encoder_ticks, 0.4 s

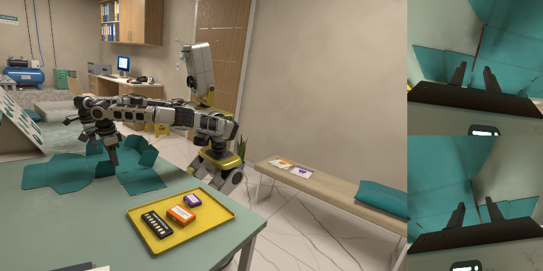R joints 98 6 -90 35 -81 103 -149, 574 -106 48, -14 1 -99, -1 -100 -1, 48. L joints 108 13 -110 50 -60 99 -146, 542 124 66, -19 0 -98, -1 -100 0, 40. Torso joints 228. Base. Camera 748 975 476, -57 -76 -31, -82 57 10
3158,2112,1020,2446,1122,3223,355,48,3275,2193,796,2615,1362,3169,382,40,228,0,0,2048

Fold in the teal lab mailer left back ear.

3158,2110,1020,2444,1122,3223,354,0,3275,2193,796,2614,1362,3169,382,40,228,0,0,2048
